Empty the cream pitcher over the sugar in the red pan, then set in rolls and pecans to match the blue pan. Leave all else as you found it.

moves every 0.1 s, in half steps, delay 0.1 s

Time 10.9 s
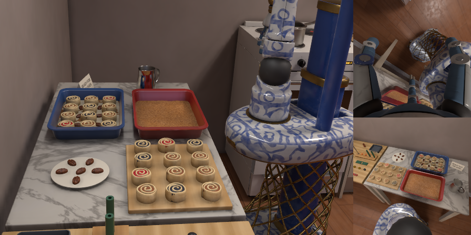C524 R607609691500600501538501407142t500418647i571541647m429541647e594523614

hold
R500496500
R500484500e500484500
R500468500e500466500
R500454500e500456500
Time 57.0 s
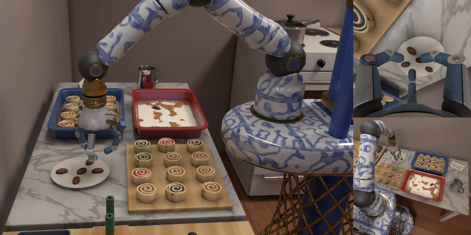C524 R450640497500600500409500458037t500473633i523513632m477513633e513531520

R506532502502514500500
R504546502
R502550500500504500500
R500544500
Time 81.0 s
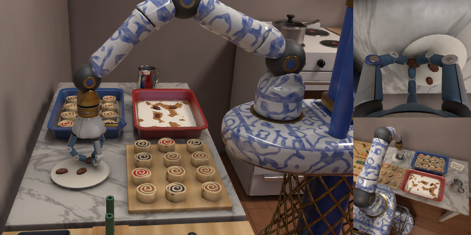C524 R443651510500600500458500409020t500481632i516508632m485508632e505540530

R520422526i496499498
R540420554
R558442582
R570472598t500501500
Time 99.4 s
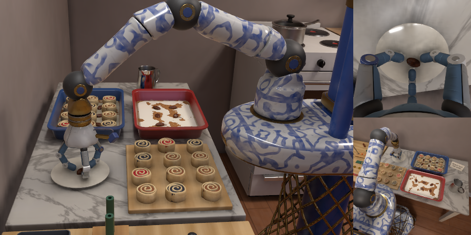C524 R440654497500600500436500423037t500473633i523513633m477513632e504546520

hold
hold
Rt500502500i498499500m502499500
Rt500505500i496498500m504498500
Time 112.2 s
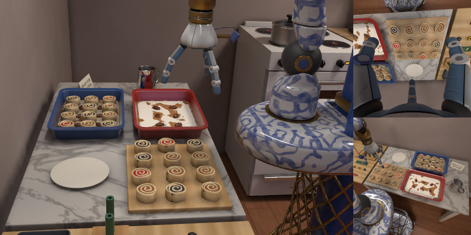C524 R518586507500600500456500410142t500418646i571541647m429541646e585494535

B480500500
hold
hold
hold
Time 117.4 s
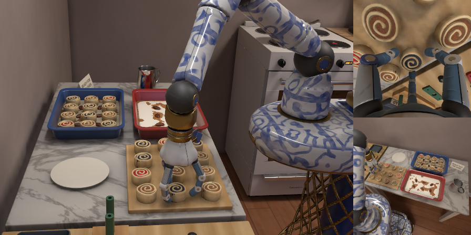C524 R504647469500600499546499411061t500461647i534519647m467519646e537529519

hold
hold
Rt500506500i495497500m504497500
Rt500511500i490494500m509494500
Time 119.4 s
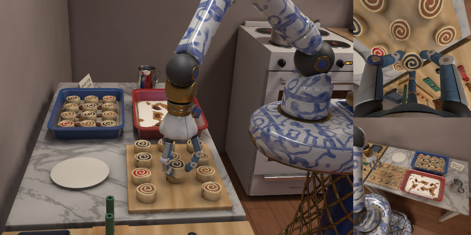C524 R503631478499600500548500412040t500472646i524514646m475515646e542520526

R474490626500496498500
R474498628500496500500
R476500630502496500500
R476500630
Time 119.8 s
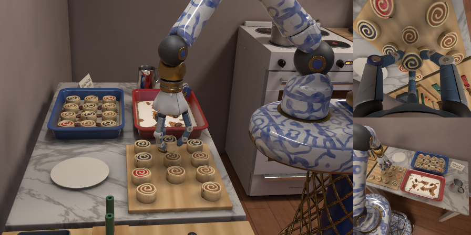C524 R498629505500600500550500413040t500472646i524514646m475515646e546514542

R474500630500496500500e510500570
R474498628500496500500e512504570
R474498630e512508566
R476500628502498500500
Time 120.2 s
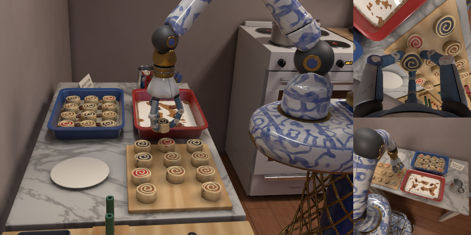C524 R493629532500600500552500415040t500472646i524514646m475515646e549514556

R476500628502496500500
R474500628
R474500630500496500500
R474498630
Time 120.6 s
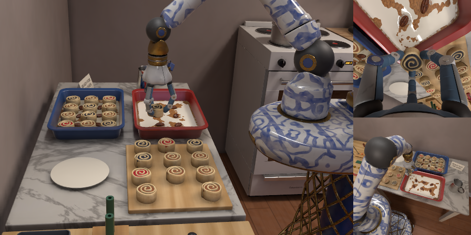C524 R488629560500600500554500416040t500472646i524514646m475515646e551517569

R476498630502496500500
R474500628
R474500628502496502500
R474500628
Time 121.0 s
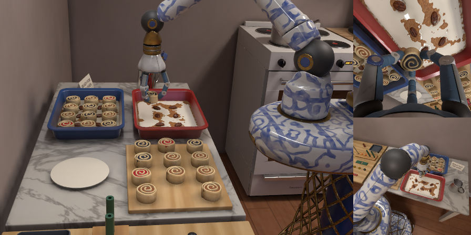C524 R482629588500600500556500417040t500472646i524514646m475515646e552524581

R476502620500498502500
R478506606500498500500
R484514582502498500500
R490524552
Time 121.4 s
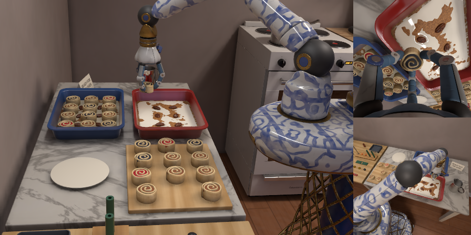C524 R478630612500600499558499418040t500472646i524514646m475515646e550535591

R494522526
hold
hold
hold
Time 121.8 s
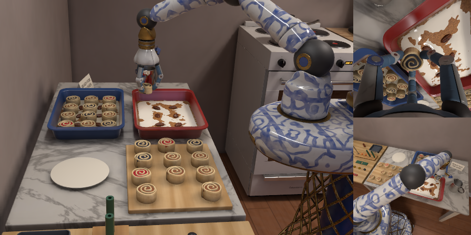C524 R477633618500600500558500419040t500472646i524514646m475515646e548540594

hold
hold
hold
R500500500500498500500
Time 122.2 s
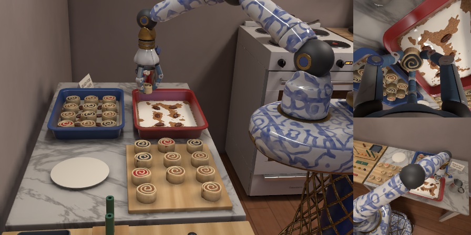C524 R477633617500600500558500419040t500472646i524514646m475515646e548540594

R500508500
R502526502
R502542504
R502550504
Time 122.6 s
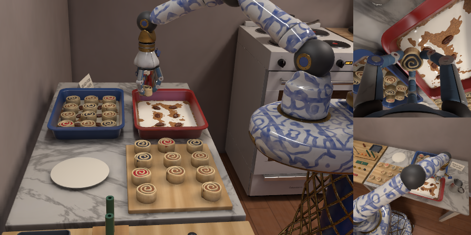C524 R477637618500600500559500419040t500472646i524514646m475515646e548541594

R502546500
R500540500
R500530500
hold
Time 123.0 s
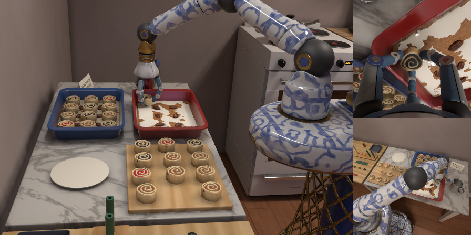C524 R477646618500600500559500419040t500472646i524514646m475515646e546546596

hold
hold
R500500500
hold
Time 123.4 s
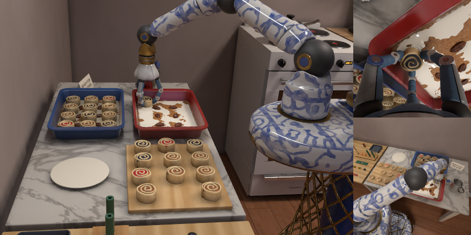C524 R477647618500600500559500419040t500472646i523514646m475515646e546547596

hold
hold
Rt500501500i499499500
Rt500498500i502501500m499501500
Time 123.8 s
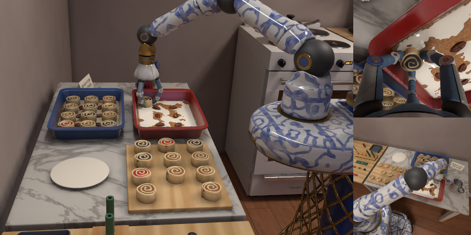C524 R477647618500600500559500419040t500472646i523514646m475515646e546547596

Rt500494500i505503500m496502500
Rt500494500i506503500m495503501
Rt500495500i505503500
Rt500498500
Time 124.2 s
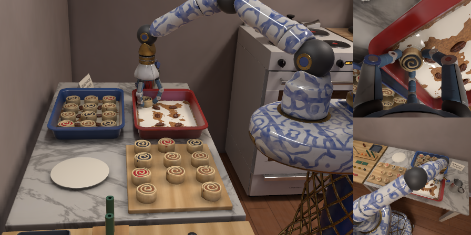C524 R477647618500600500559500419051t500466646i528516647m471517647e546547596

R500486500
R500456500
R502430484500504500500
R504418452498512500500
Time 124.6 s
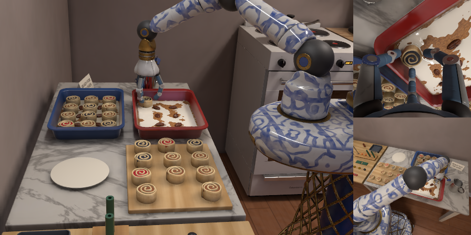C524 R477642618500600501558500419054t500465646i531518647m470518647e546545595

R506428418498520500500
R506458388500524500500
R508484372500528498500e500448448
R508496366498530498500e494460448
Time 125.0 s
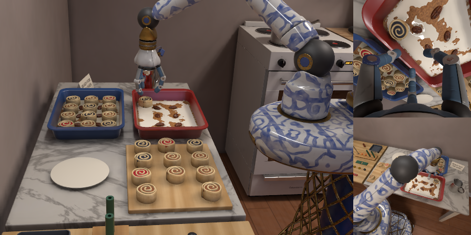C524 R478630599499600501546501411054t500465646i531518647m470518647e550531587

R508498366498530500500
R508500366500530500500
R508500366500530500500
R508500366498530500500
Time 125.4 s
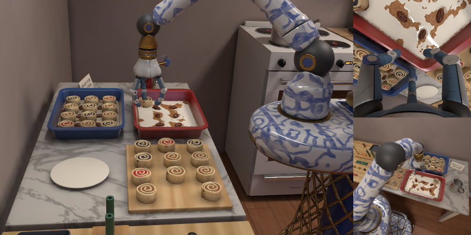C524 R480629570499600501525501403054t500465646i531518647m470518647e548522574

R510498368498530498500
R508498368498530498500
R508498368498530500500
R508500368500530500500
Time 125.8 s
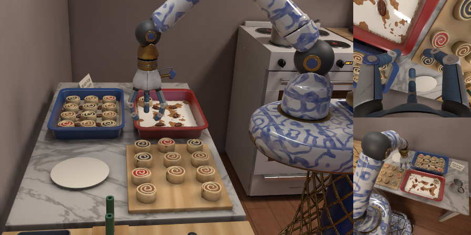C524 R481629542500600500503500400054t500465646i531518647m470518647e545519560

R508500366500530500500
R508500366498530500500
R508498368498530500500
R508498368498530500500
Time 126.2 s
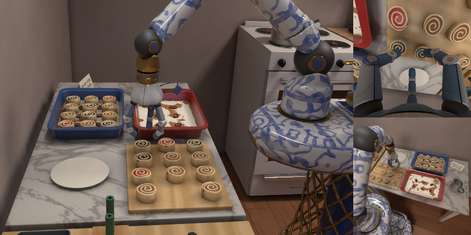C524 R483629513500600500480500402054t500465646i531518647m470518647e542518544

R508500368500530500500
R508500368500530500500
R508502372498530502500
R508506382498526502500
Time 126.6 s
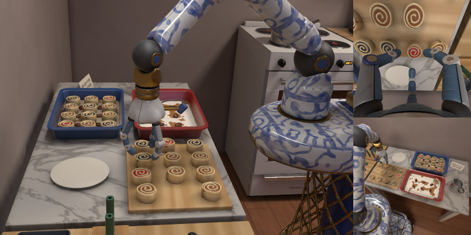C524 R484629485500600500459500409054t500465646i531518647m470518647e540522527

R506514406500520500500
R502524438498514500500
R502526468498508502500
R502514490498504502500
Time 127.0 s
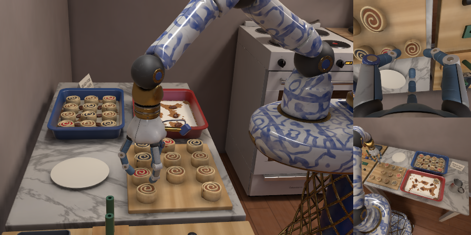C524 R485633467500600500447500415054t500465646i531518647m470518647e538529514

R500502498
hold
hold
hold
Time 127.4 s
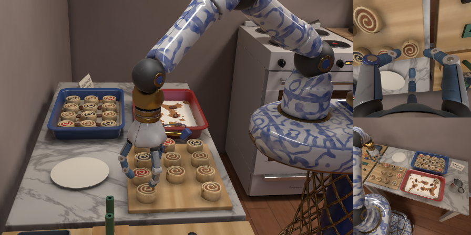C524 R485634466499600499446499416054t500465646i531518647m470518647e538530513

R502518504500500498500t500499500i501500500m499500500
R504538508t500496500i503502500m497502500
R504546506
R502542502
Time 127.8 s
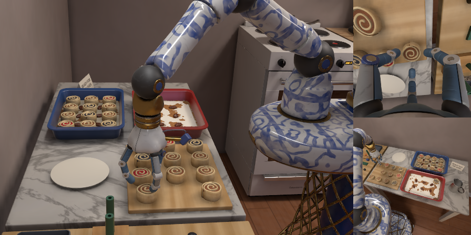C524 R486639467500600500446500416058t500462647i532519647m468518647e537532513

R502538500
R500532502e488518500
R500518502e492512502
Re498504500
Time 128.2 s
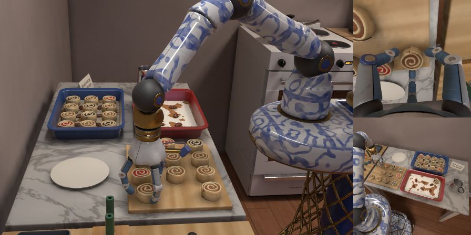C524 R486647467500600500446500416061t500461646i534520647m467519647e534536512

hold
hold
hold
hold
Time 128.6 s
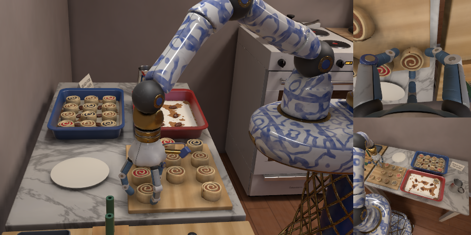C524 R486647467500600500446500416061t500461646i534520647m467519647e534536512

Rt500504500i496497500m505497500
Rt500510500i491495500m509494500
Rt500506500i496497500m504497500
Rt500502500i497498499m503498499
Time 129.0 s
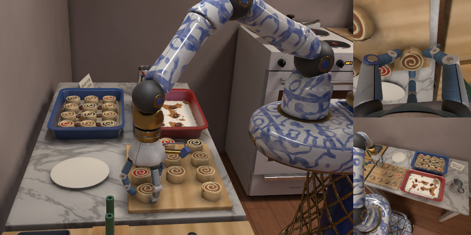C524 R486647467500600500446500416049t500467647i529517647m472516647e534536512

Rt500503500i497498500m504498500
Rt500502499i497499499m503498499
R502496500m503499499
R502488500502500500500t500502500i497498499m503499499
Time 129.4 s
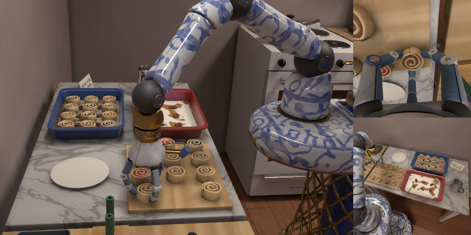C524 R486647467500600500446500416044t500469646i527515646m474515647e534536512

R500474500t500502500
R500450500
R500434516500502500500
R498430552500510500500
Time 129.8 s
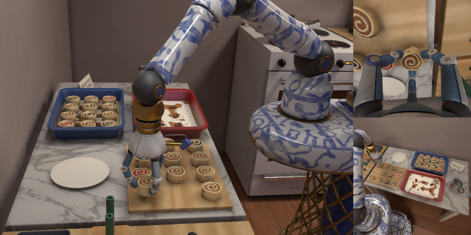C524 R486639468500600500446500416042t500470646i526515646m475514646e536533512

R494440588500516500500
R492466614500520500500
R492488626500522500500
R492496628500524498500
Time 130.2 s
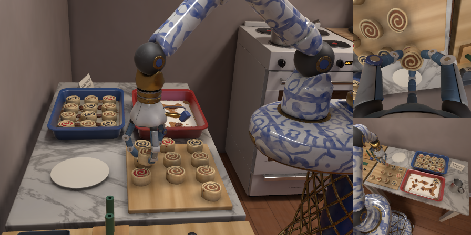C524 R485629487499600500436499423042t500470646i526514646m475514646e541522523

R492498630502524498500
R492498630502522500500
R492500628500522500500
R494498630500524500500
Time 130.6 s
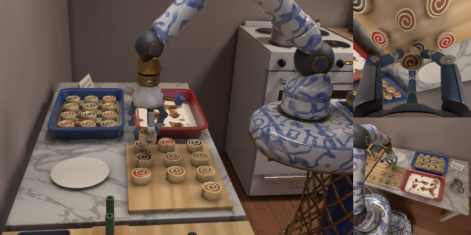C524 R483629515500600500424500435042t500470646i526514646m475514646e544517536

R494500630502524500500
R492498628502524500500
R492498628502524498500
R492498628500522500500
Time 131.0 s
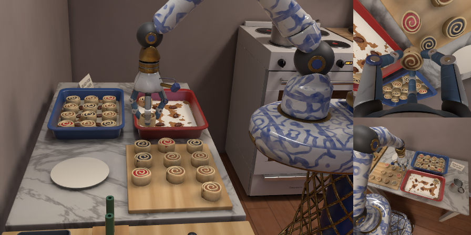C524 R482629542500600500414500449042t500470646i526514646m475514646e546516547

R492500628500522500500e502510560
R492500628500524500500
R492500630502524500500
R492498628502522500500
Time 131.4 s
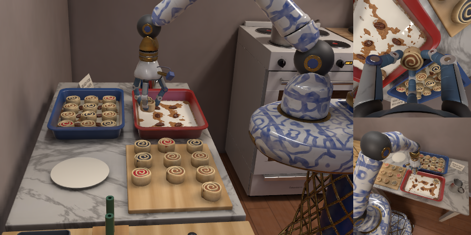C524 R481629570500600500406500465042t500470646i526514646m475514646e546518559

R494500622502522500500
R494506610500520500500
R494512588500516502500
R496522556502510502500
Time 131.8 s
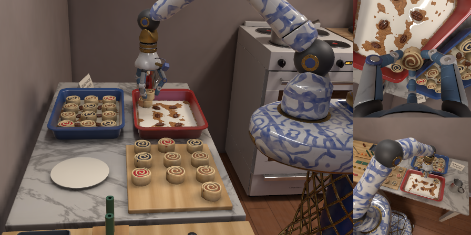C524 R479630595500600499402500479042t500470646i525514646m475514646e544524570

R498522530502506500500
R500514510
hold
hold
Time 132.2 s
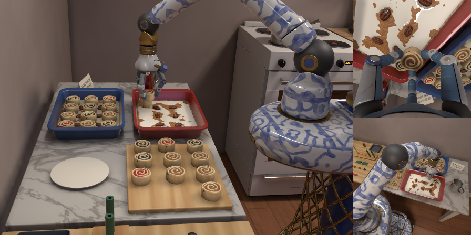C524 R479634601500600500401500483042t500470646i525514646m475514646e543528574

hold
hold
R500498500
hold
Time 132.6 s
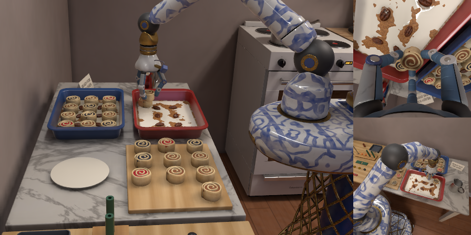C524 R479633601500600500401500483042t500470646i525514646m475514646e543528574

R500500500
R500516500
R500536502
R500548502500500502500
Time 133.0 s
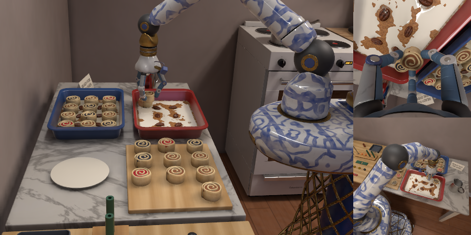C524 R479636601500600500401500483042t500470646i525514646m475514646e542528574

R502548502
R502542502
R500534502
R500520500
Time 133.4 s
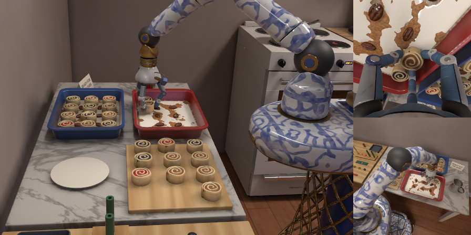C524 R479646601499600500401500483042t500470646i525514646m475514646e539533576

hold
hold
hold
R500500500
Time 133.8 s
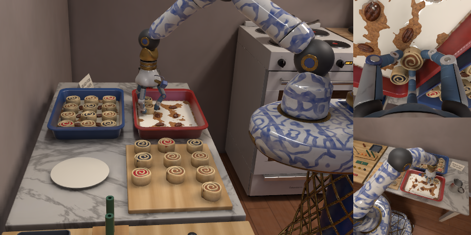C524 R479647601499600500401499483042t500470646i525514646m475514646e539535576

hold
Ri499500500
Rt500499500i501501500m499501500
Rt500496500i504502500m496502500
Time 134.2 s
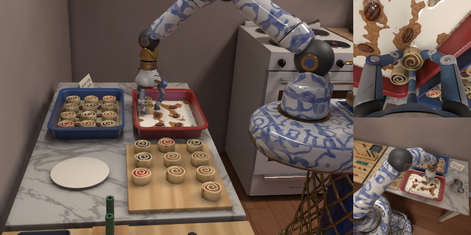C524 R479647601499600500401499483042t500470646i526515646m475514646e539535576

Rt500495500i504503500m495503500
Rt500496500i504502500m495502500
Rt500498500i502501500m497501500
R500484500
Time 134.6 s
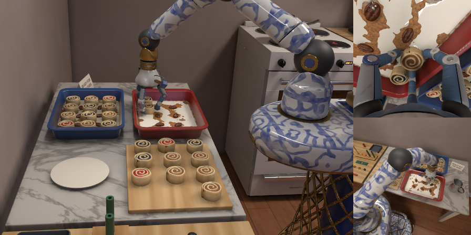C524 R479647601499600500401499483053t500465646i530517646m470517646e539535576

R500456500
R506430484
R520420452500502500500t500501500
R530432418
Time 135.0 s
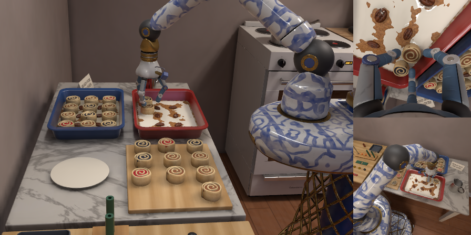C524 R480637599499600500401499483054t500464647i531517646m469517646e541529574

R540462392500502498500
R544488380
R546498374498502498500
R548498374
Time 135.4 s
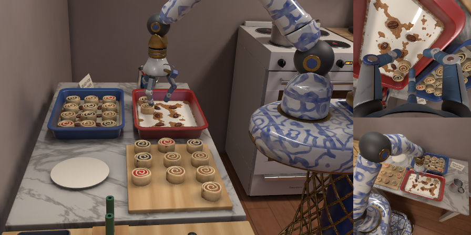C524 R488630576499600501401499485054t500465646i531517646m469517646e549516562

R548498374498502498500
R548500374
R546500374500502498500
R546500374
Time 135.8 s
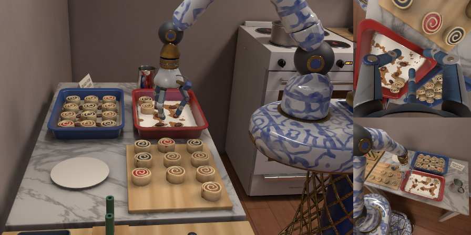C524 R498630549499600500401499486054t500465646i531517646m469517646e554509550

R546500374498502500500
R546500374
R546498374498502498500
R546498376500502498500
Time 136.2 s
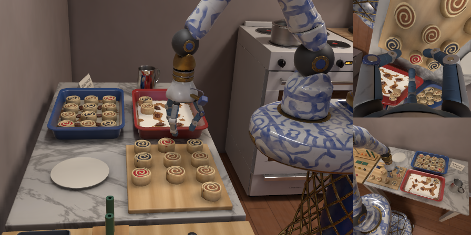C524 R508630522499600500401499488054t500465646i531517646m469517646e559506537

R546500376
R546500376498502500500
R546500376
R544502380498502500500
